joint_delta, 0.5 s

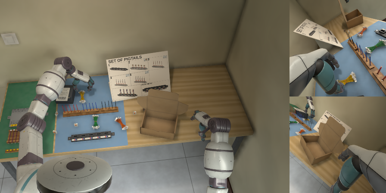R joints 65 43 -11 96 65 -83 -18, 790 -365 969, 7 6 -100, 81 58 9, 119, tips 21 -14 152, 30 128 154, 6 131 154. L joints 93 38 -42 48 79 -84 -60, 902 441 892, -7 11 -99, -50 86 14, 60, tips 21 -18 153, 30 -98 154, 5 -99 155. Torso joints 425. Base. Camera -200 -341 2403, 60 19 -78, 31 -95 1

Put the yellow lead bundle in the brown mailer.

Rt500501500i500502500m500499500 L463483508466493543461501t500500500i500500500 B500500500
